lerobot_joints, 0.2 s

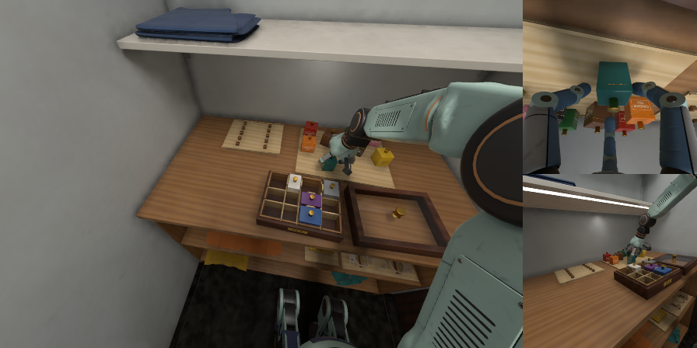R joints -1 17 98 6 27 -71, 588 24 67, 44 6 -90, 34 92 22, 67, tips 0 -40 146, 36 22 147, -37 21 147. Torso joints 117. Base. Camera 66 222 560, 62 10 -78, 16 -99 0
{"j1.pos": -1.1, "j2.pos": 16.7, "j3.pos": 98.3, "j4.pos": 6.0, "j5.pos": 27.0, "j6.pos": -70.9, "grip.pos": 47, "thumb_x.pos": 0.0, "thumb_y.pos": -39.5, "thumb_z.pos": 146.2, "index_x.pos": 35.7, "index_y.pos": 21.9, "index_z.pos": 146.9, "middle_x.pos": -37.2, "middle_y.pos": 21.2, "middle_z.pos": 146.8, "t1.pos": 117.1, "forward.pos": 0.0, "left.pos": 0.0, "turn_left.pos": 0.0}

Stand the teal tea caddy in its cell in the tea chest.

{"j1.pos": -1.1, "j2.pos": 15.7, "j3.pos": 97.9, "j4.pos": 5.8, "j5.pos": 28.4, "j6.pos": -70.6, "grip.pos": 45, "thumb_x.pos": 0.0, "thumb_y.pos": -39.5, "thumb_z.pos": 146.4, "index_x.pos": 34.7, "index_y.pos": 19.9, "index_z.pos": 146.9, "middle_x.pos": -34.0, "middle_y.pos": 19.8, "middle_z.pos": 146.8, "t1.pos": 117.1, "forward.pos": -0.1, "left.pos": 0.1, "turn_left.pos": 0.0}
